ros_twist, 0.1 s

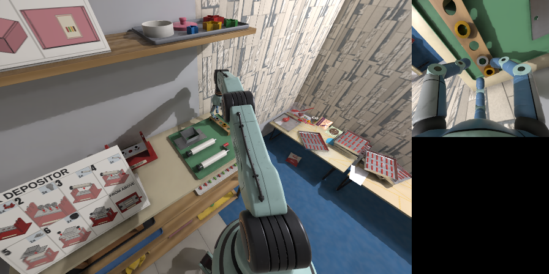R 535 -444 933, 2 -1 -100, 92 40 1, 43, tips 0 -29 147, 26 14 146, -25 15 146. Base. Camera 29 155 1543, 49 -48 -73, -69 -72 0

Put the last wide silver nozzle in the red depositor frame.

twist: {linear: {x: 0.000, y: 0.000, z: -0.077}, angular: {x: 0.00, y: 0.00, z: 0.00}}
gripper: {position: 0.043}
thumb: {thumb_x: 0.000, thumb_y: 0.000, thumb_z: 0.000}
index: {index_x: 0.000, index_y: 0.000, index_z: 0.000}
middle: {middle_x: 0.000, middle_y: 0.000, middle_z: 0.000}
cmd_vel: {linear: {x: 0.000, y: 0.000}, angular: {z: 0.00}}
